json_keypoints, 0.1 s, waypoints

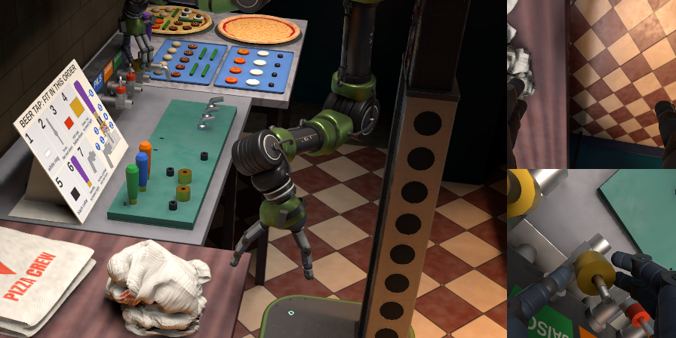R 701 -366 130, -19 13 -97, -81 55 23, 40, tips 0 -29 145, 12 28 146, -12 28 147. L 183 516 103, 10 17 -98, -100 -1 -10, 126, tips 0 75 145, 12 -74 147, -12 -74 147. Base. Camera 107 1697 994, 9 -86 -50, -99 -14 6
{"right": {"points": [723.0, -380.9, 247.1, 724.8, -382.3, 123.4, 676.3, -349.4, 137.0], "thumb": [0.0, -29.3, 144.9], "index": [11.5, 28.1, 146.5], "middle": [-11.5, 27.9, 146.6]}, "left": {"points": [171.6, 495.3, 220.3, 110.5, 515.0, 95.4, 255.9, 516.2, 109.8], "thumb": [0.0, 75.2, 145.4], "index": [11.5, -74.1, 146.5], "middle": [-11.5, -74.1, 146.5]}, "base": [0.0, 0.0, 0.000]}

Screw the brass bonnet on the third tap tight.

{"right": {"points": [723.0, -380.0, 247.3, 724.4, -381.3, 123.7, 676.3, -348.7, 137.2], "thumb": [0.0, -28.4, 144.9], "index": [11.5, 26.2, 146.5], "middle": [-11.5, 26.0, 146.6]}, "left": {"points": [172.5, 496.9, 220.2, 110.6, 515.5, 95.5, 256.1, 516.7, 109.1]}}
